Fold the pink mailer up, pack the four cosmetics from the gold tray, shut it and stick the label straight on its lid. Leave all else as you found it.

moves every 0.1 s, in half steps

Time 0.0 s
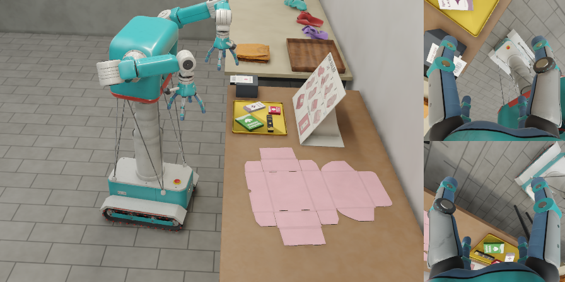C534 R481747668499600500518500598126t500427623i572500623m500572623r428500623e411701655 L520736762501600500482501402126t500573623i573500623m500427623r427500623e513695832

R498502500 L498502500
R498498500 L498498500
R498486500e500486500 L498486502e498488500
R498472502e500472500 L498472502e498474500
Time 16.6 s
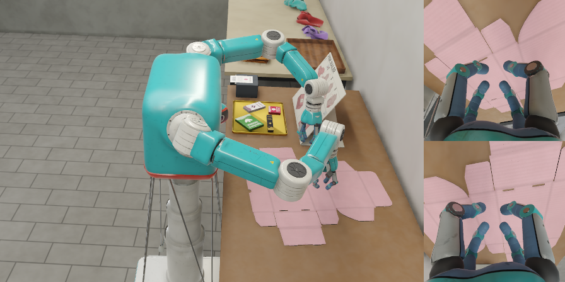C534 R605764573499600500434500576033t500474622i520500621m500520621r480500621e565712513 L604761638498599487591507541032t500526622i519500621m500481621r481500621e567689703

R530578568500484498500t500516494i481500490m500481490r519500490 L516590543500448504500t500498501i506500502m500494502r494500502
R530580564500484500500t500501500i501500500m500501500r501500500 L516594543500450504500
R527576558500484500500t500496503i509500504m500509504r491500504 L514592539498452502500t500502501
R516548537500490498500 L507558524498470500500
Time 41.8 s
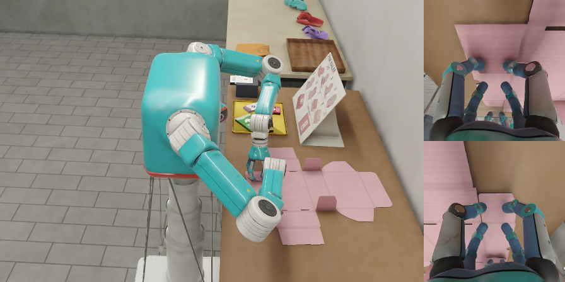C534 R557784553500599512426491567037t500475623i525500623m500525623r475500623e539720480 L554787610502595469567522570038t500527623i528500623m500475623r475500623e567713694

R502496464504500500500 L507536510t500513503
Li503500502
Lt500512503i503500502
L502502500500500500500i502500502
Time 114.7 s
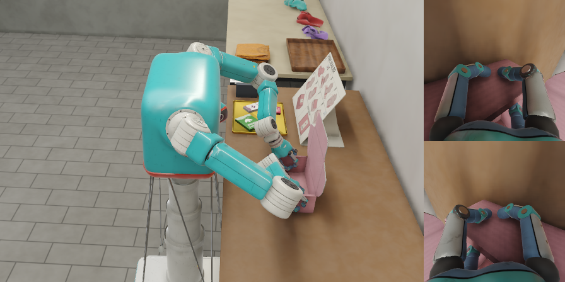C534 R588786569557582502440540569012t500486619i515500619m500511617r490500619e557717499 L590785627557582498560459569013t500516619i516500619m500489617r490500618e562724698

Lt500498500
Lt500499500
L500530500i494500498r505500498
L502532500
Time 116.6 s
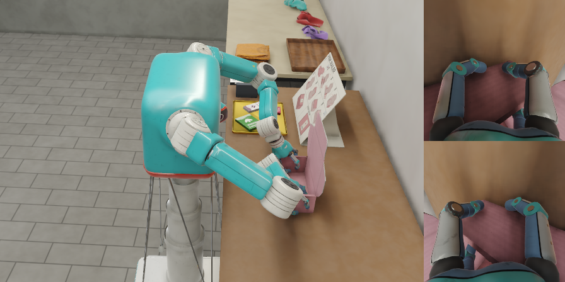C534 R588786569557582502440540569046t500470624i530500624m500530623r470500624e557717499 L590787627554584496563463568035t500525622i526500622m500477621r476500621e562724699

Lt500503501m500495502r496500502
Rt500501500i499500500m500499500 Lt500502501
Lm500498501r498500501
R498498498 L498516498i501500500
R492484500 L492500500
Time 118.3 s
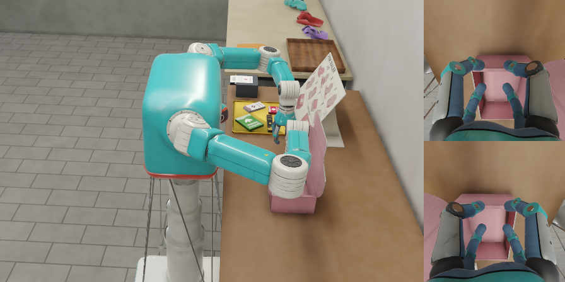C534 R575757563500600500431500572044t500471624i529500623m500529623r471500624e557693493 L578757634500600499572501569043t500528623i529500623m500472623r471500623e565706705

hold
hold
R500502500
B499500500
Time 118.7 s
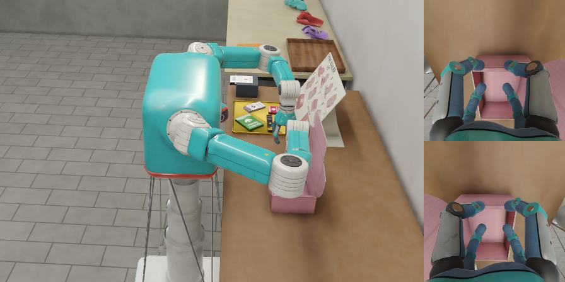C534 R575757563500600500431500572044t500471624i529500623m500529623r471500624e557693493 L578757634500600499572501569043t500528623i529500623m500472623r471500623e565705705

B491500502
B477500505
B463500508
B453500509
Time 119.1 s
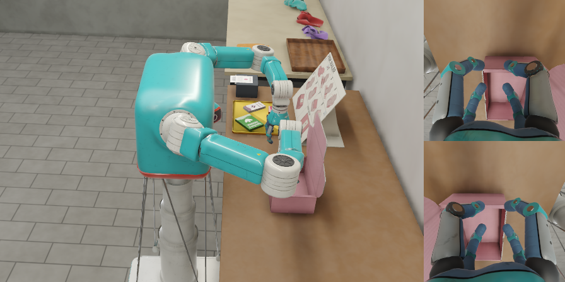C534 R566757564500600500430500571044t500471624i529500623m500529623r471500624e549693494 L568757634500600499571501570043t500528623i529500623m500472623r471500623e554705706

B449500511
B452500512
B459500512
B471501510
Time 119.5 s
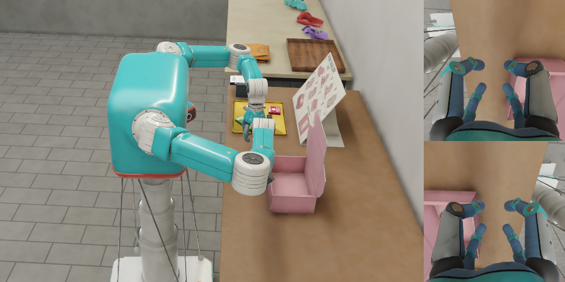C534 R546757565500600500428500570044t500471624i529500623m500529623r471500624e531693495 L547757636500600499570501572043t500528623i529500623m500472623r471500623e532705707

B487501506
B498501496
B502501478
R500502498 B506501457
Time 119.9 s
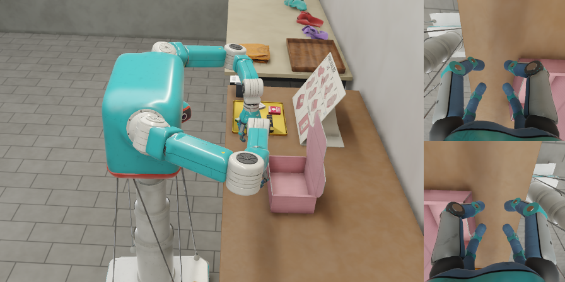C534 R544757564500600500429500571044t500471624i529500623m500529623r471500624e527693494 L546758635500600499571501571043t500528623i529500623m500472623r471500623e530705706

L492498498502502500500 B509499443
L500502498 B510497436
B510496433
L498502498 B510494437
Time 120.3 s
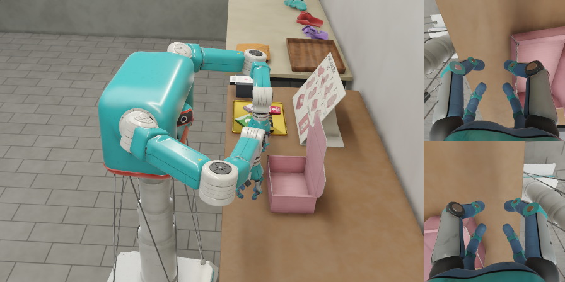C534 R537757548500600500444500583044t500471624i529500623m500529623r471500624e508693483 L553757618499600500583501555043t500528623i529500623m500472623r471500623e552705690

R496502500 B509491454
B507489472
R500502502 B504487487
R498500506 L498502506
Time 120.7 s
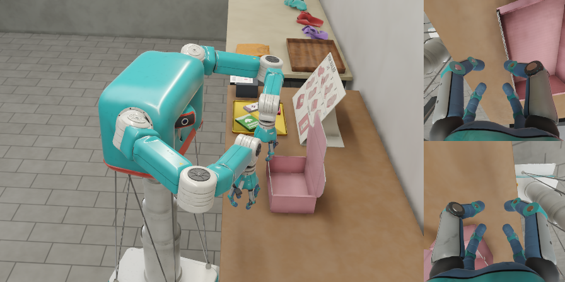C534 R534757540500600500454500589044t500471624i529500623m500529623r471500624e497693478 L557758607499600500589501546043t500528623i529500623m500472623r471500623e564705679

R496498504
hold
hold
hold
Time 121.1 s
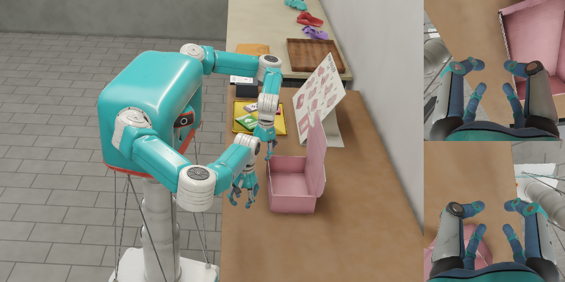C534 R533757541500600500453500589044t500471624i529500623m500529623r471500624e497693479 L556757608499600500589501546043t500528623i529500623m500472623r471500623e563705680

hold
L511504551500498500500t500504500i503500500m500496500r497500500 B500500500
L525508600500496500500t500512500i512500500m500488500r488500500
L525508622t500520500i520500500m500480500r480500500
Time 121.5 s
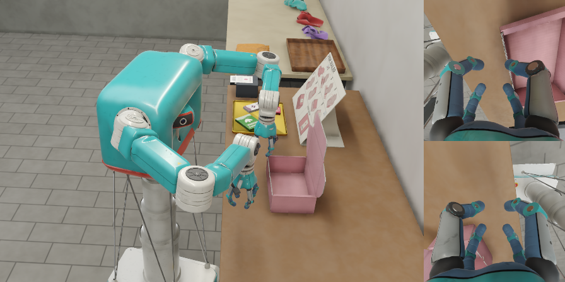C534 R532757541500600500454500589044t500471624i529500623m500529623r471500624e496693479 L558758618499600500588501547050t500532623i531500623m500469623r469500623e561705691

L529508620500496500500t500525500i526500500m500474500r474500500
L530510614500496500500t500527500i528500500m500472500r472500500
L528508616500496500500t500518500i522500500m500478499r478500499
L527508618500496498500t500512499
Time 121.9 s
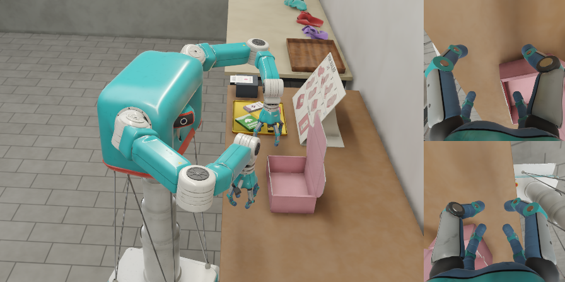C534 R533757541500600500454500589044t500471624i529500623m500529623r471500624e497693479 L565760644499600499587501550109t500562624i561500624m500439624r439500624e551701715

L527508618500496498500m500494499r494500499
L524508617500496500500t500503500
L516510617502496500500e430454566
L496510614502496500500
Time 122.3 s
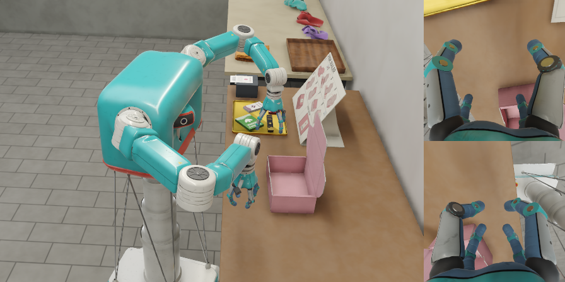C534 R533757541500600500454500589044t500471624i529500623m500529623r471500624e497693479 L570761670500600500585500552120t500567623i567500623m500433623r433500623e537693733

L476508611500494500500
L462508610
L452510609500496498500
L450518607500496498500
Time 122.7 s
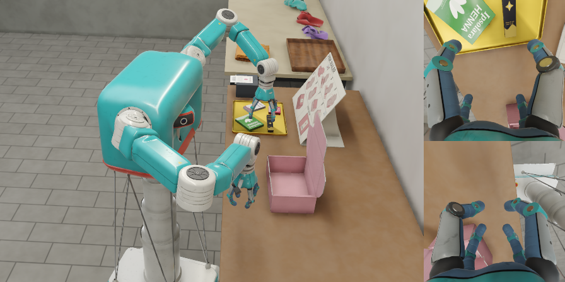C534 R533757541500600500454500589044t500471624i529500623m500529623r471500624e497693479 L562763695500600500584500555120t500567623i567500623m500433623r433500623e517680743

L452530604500496500500
L457550596500496500500
L463562582
L479542547502498500500
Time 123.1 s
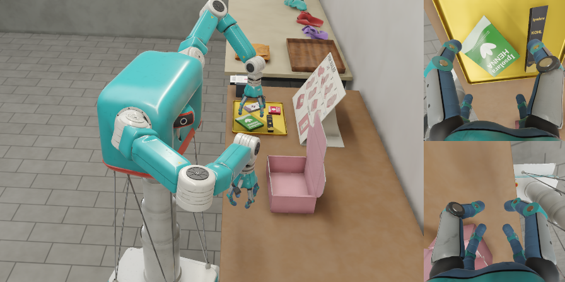C534 R533757541500600500454500589044t500471624i529500623m500529623r471500624e497693479 L552772715500600499582500557120t500567623i567500623m500433623r433500623e507671745

L493516516
R500502500
hold
L498504500t500499500i499500500m500501500r502500500
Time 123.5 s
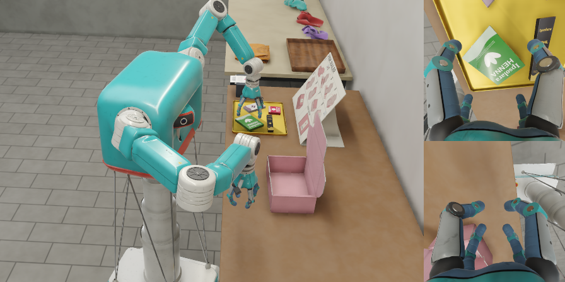C534 R533757541500600500454500589044t500471624i529500623m500529623r471500624e497693479 L552774717500600500582500557120t500567623i567500623m500433623r433500623e507672745

L498524500t500494501i493500502m500508502r508500502
L498544498t500499500i500500499m500501500r501500500
L500548498500502500500i500500499
L500542500t500502499i502500499
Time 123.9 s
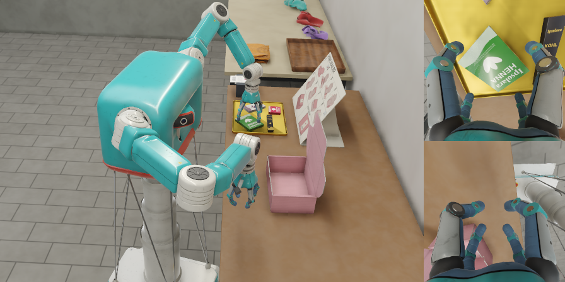C534 R533757541500600500454500589044t500471624i529500623m500529623r471500624e497693479 L552781717500600500582500557115t500565624i564500623m500436624r436500624e510677746

L498538502
L498536500
L500534500
R498502500 L500530500
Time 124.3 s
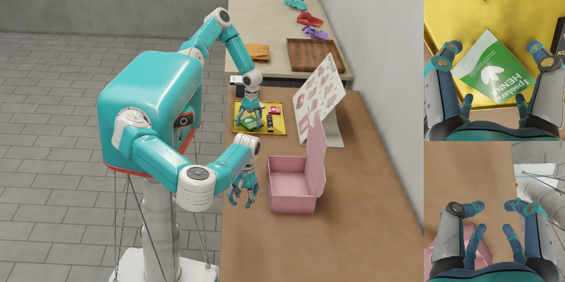C534 R533757541500600500454500589044t500471624i529500623m500529623r471500624e497693479 L551789717500600500582500557117t500566623i565500623m500435623r435500623e513682746

hold
L498510500
hold
hold
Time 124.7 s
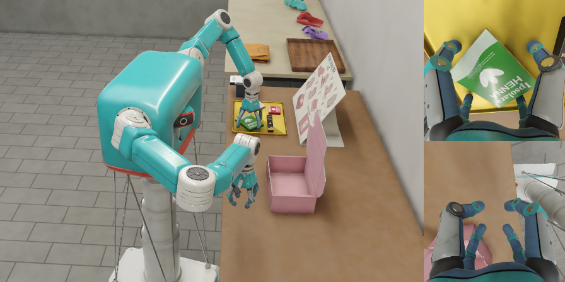C534 R533757541500600500454500589044t500471624i529500623m500529623r471500624e497693479 L552790717500600501582500557118t500566623i566500623m500435623r435500623e513684746

Lt500494500i494500500m500505500r505500500
Lt500493500
Lm500506500r506500500
Li492500501m500507501r506500501
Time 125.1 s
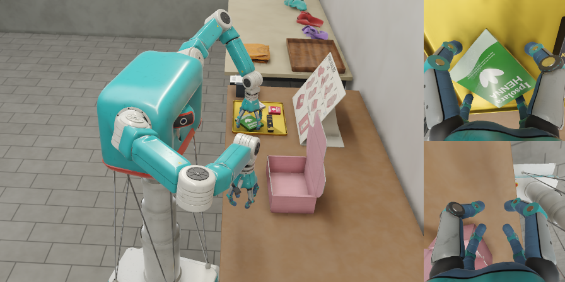C534 R533757541500600500454500589044t500471624i529500623m500529623r471500624e497693479 L552790717500600501582500557114t500563623i565500622m500435622r437500623e513684746

L498510502498500500500i492500501m500508501r507500500
Li491500501m500508501
Lt500502501r506500501
L498510500i496500502m500508501r502500501
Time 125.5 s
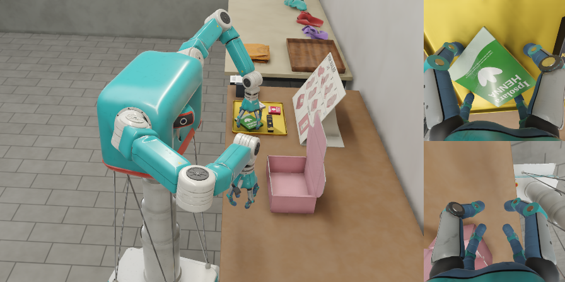C534 R533757541500600500454500589044t500471624i529500623m500529623r471500624e497693479 L552790717500600500583500556109t500561623i563500622m500439622r441500622e513683746

hold
Li497500501m500507501
Lm500507501r501500500
Li498500501m500507501
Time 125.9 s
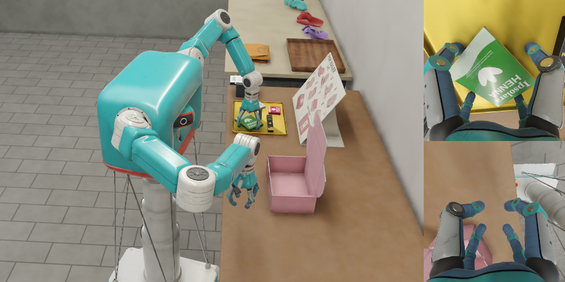C534 R533757541500600500453500589044t500471624i529500623m500529623r471500624e497693479 L552790717500600500583500556107t500563624i562500622m500442622r441500623e513683746

hold
hold
hold
hold
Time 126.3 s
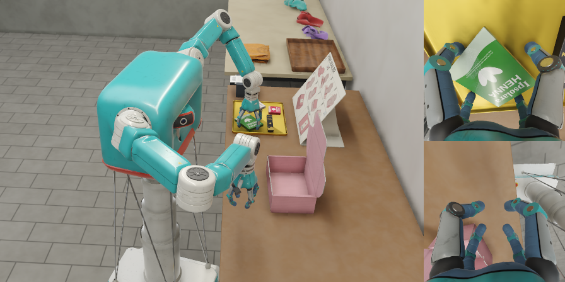C534 R533757541500600500453500589044t500471624i529500623m500529623r471500624e497693479 L552790717500600501583500556107t500563624i562500622m500443623r441500623e513683746

Lt500497500i496500501m500503501r503500501
Lt500488501i482500502m500517501r517500501
Lt500477501i468500500m500531498r531500499
Lt500471499i458500497m500541494r541500495
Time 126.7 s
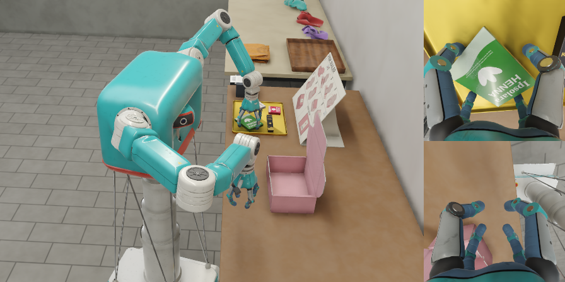C534 R533757541500600500453500589044t500471624i529500623m500529623r471500624e497693479 L552790717500600500583500557095t500557624i561500623m500449623r443500623e513683746

L498508502i459500496
L496488500m500530494
L496458500t500486499i459500496
L500420500r539500494
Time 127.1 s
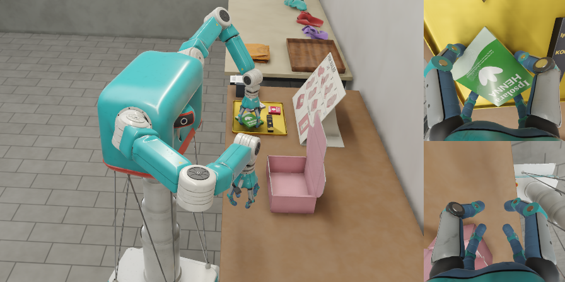C534 R533757541500600500453500589044t500471624i529500623m500529623r471500624e497693479 L552786717500600500582500557079t500547624i560500623m500454623r444500623e511680746

L498400494
L504410470500494500500
L511432443500488500500
L519462411500482502500
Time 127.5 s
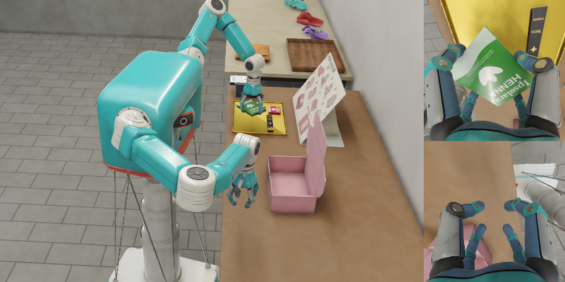C534 R533757541500600500453500589044t500471624i529500623m500529623r471500624e497693479 L553766711501600500580499560079t500547625i560500623m500454623r444500623e506670745

L526484385498478502500r539499494
L527494375498476500500i459499496r539499494e583572485
L527496375500476500500i459499496r539499494e596574467
L527496373500476500500i459499496r539499494
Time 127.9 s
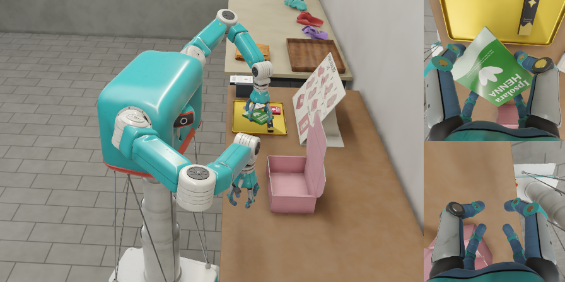C534 R533757541500600500453500589044t500471624i529500623m500529623r471500624e497693479 L559764684500600500568500573079t500547625i560500623m500454623r444500623e523684741

L527496375500474500500i459499496r539499494
L527494375500474500500i459499496r539499494
L527494375500476500500i459499496r539499494
L525496373500476500500i459499496r539499494
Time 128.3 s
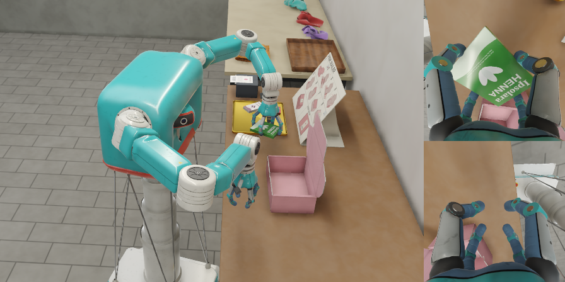C534 R533757541500600500453500589044t500471624i529500623m500529623r471500624e497693479 L566762657500600500553500585079t500547625i560500623m500454623r444500623e544699725

L525496373500474500500i459499496r539499494
L525498375498474500500i459498496r539498494e563524383
L525498375498474500500i459498496r539498494
L527498375500472500500i459498496r539498494
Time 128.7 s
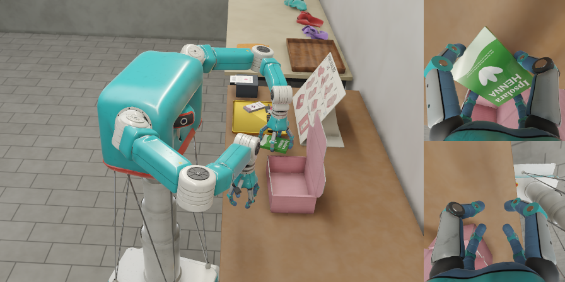C534 R533757541500600500453500589044t500471624i529500623m500529623r471500624e497693479 L572762629500600500535500594079t500547625i560500623m500454623r444500623e559706700

L527498375500472500500i459498496r539498494
L525498375498472500500i459498496r539498494
L525500375498472498500i459498496r539498494
L527500375500474498500i459498496r539498494
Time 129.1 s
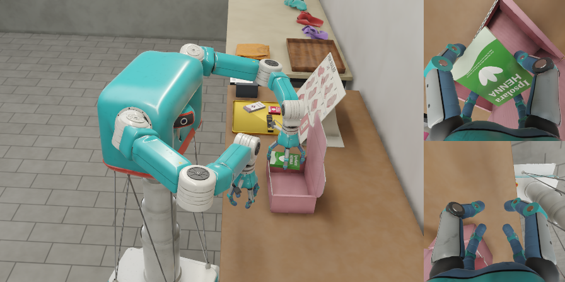C534 R533757541500600500453500589044t500471624i529500623m500529623r471500624e497693479 L579761601500600500514500599079t500547625i560500623m500454623r444500623e563708672

L525498383500476500500i459498496r539498494
L514500429498484500500i459498496r539498494
L503500478498494498500i459498496r539498494
L500500502i459497496r539498494
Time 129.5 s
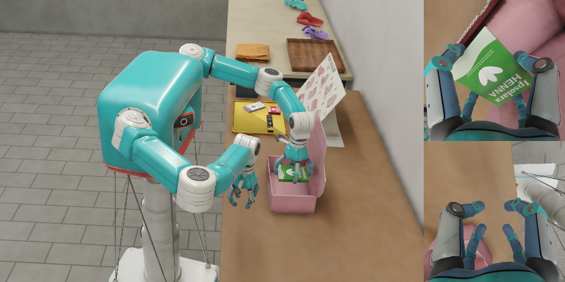C534 R533757541500600500453500589044t500471624i529500623m500529623r471500624e497693479 L582761585500600501502499600079t500547625i560500623m500454623r444500623e561707654

Li459497496r539497494
L498508500i459497496r539497494
L500536500i459497496r539497494
L500568500i459497496r539497494
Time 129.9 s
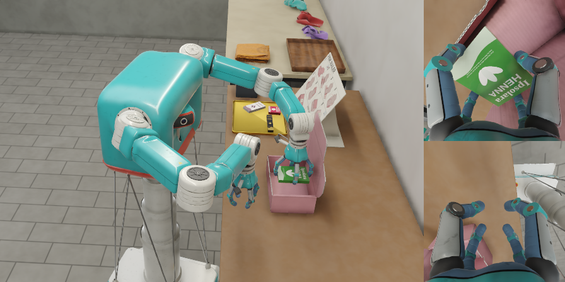C534 R533757541500600500453500589044t500471624i529500623m500529623r471500624e497693479 L582764585500600500502500600079t500547625i560500623m500454623r444500623e560708654

L498582500i459497496r539497494
L498582500i459497496r539497494
L498578500i459497496r539497494
L498570500i459497496r539497494
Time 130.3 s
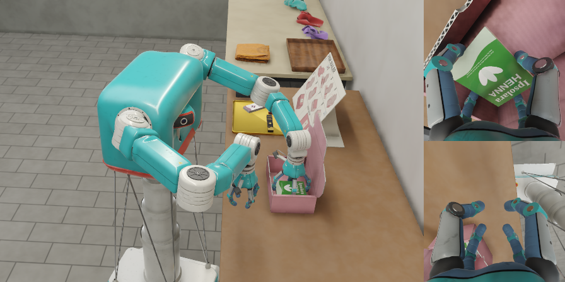C534 R533757541500600500453500589044t500471624i529500623m500529623r471500624e497693479 L582782585500600500502500600079t500547625i560500623m500454623r444500623e558717652

L500554500i459497496r539497494
L498540500i459497496r539497494
L498520500i459496496r539496494
L498508502i459496496r539496494
